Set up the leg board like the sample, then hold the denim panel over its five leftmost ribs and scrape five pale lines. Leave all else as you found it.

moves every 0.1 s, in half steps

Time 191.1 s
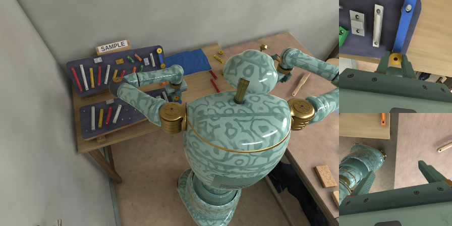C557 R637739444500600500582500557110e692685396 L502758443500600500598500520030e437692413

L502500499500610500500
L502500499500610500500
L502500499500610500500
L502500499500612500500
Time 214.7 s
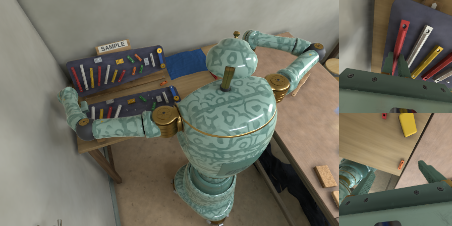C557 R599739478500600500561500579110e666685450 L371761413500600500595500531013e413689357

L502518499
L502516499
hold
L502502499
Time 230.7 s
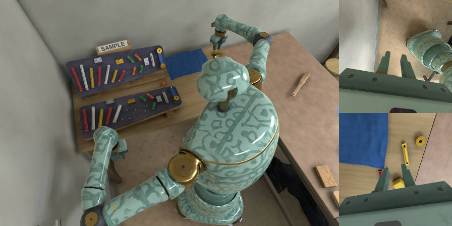C557 R574754538500600500580500560030e613689477 L435739345500600500596500529027e438684273

R548556541
R525568524
R510564510
R503544500
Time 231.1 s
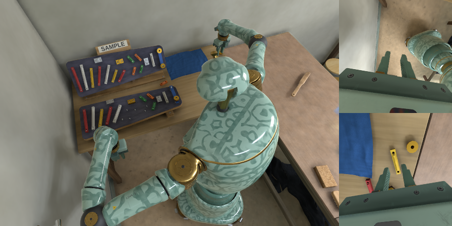C557 R580768542500600500580500559030e609693478 L435739345500600500596500529027e438684273

R499518498
hold
hold
hold
hold
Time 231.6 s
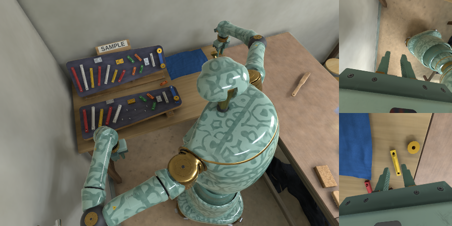C557 R579769542500600500580500559030e609694478 L435739345500600500596500529027e438684273

R502516499
R503530498499500498500
R503538498e483508508
R503536498499498498500
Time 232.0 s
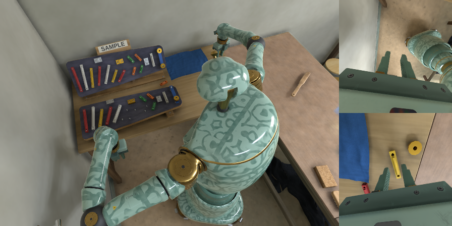C557 R580773542501600499580499559030e607695479 L435739345500600500596500529027e438684273

R502530499
R502526499
R500516500
hold
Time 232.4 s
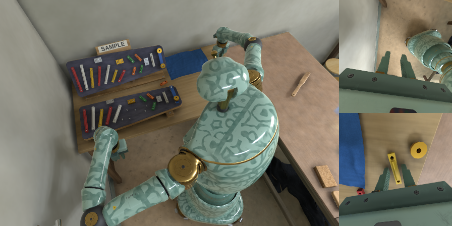C557 R580780541502600499580499560030e605697479 L435739345500600500596500529027e438684273

hold
R502498499500500500470
hold
hold
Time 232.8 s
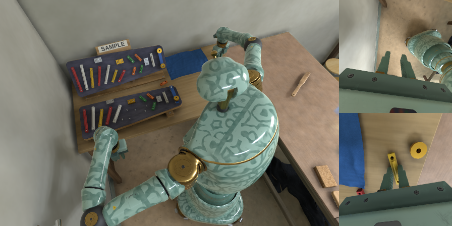C557 R580780541502600499580499560014e605697479 L435739345500600500596500529027e438684273

hold
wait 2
R500472500
R500442500
R500420497
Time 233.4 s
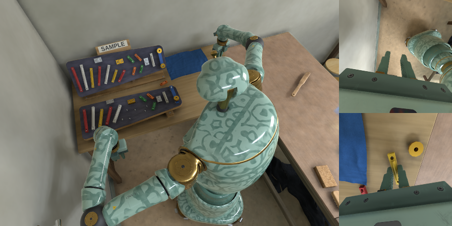C557 R580774542502600499580499560013e607695479 L435739345500600500596500529027e438684273

R500412497
R498410497
R492412493
R480424483500496500500
